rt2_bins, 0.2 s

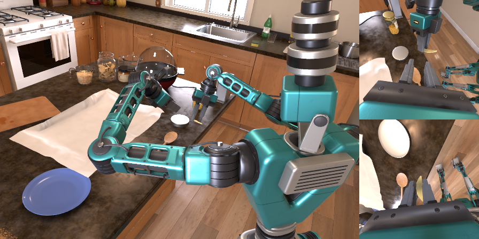R 516 101 92, -11 28 -95, -31 -92 -23, 20. L 491 216 173, 26 -70 -66, -96 -26 -9, 29. Camera -408 508 700, 80 -29 -53, -28 -96 9

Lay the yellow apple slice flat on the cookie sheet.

0 127 128 131 129 138 101 202 128 128 128 128 128 128 177
